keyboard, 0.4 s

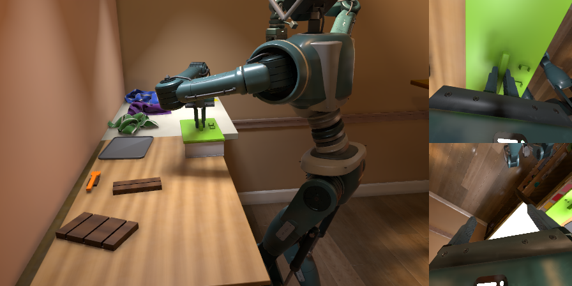R 259 172 1630, 0 100 0, -57 0 -82, 110. L -65 397 1404, 0 100 0, 99 0 13, 13. Base. Camera 1332, -1 32 95, 100 2 0

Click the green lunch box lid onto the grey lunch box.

L> f5 x13
